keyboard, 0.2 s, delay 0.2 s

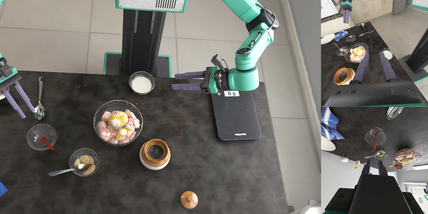R -294 992 471, 47 73 -50, 73 1 69, 22. L 174 962 594, -86 49 18, 25 10 96, 34. Camera 1170, 11 88 46, 99 -12 0

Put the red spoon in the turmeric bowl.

esc
